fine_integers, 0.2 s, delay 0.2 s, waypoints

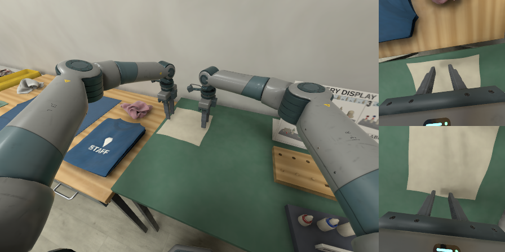R 722 -6 49, 0 0 -100, 97 -25 0, 41. L 773 198 47, 0 1 -100, 97 -25 0, 41. Base. Head 7 43. Camera 141 11 565, 72 9 -68, 12 -99 0
72174,-594,4911,-24837,-19214,69,4126,77306,19819,4660,-24757,-19217,-83,4140,0,0,0,1180,7486

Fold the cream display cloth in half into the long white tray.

72276,-603,1472,-24849,-19228,-11,4126,77326,19778,1484,-24772,-19239,-150,4140,-7,5,7,1171,7483
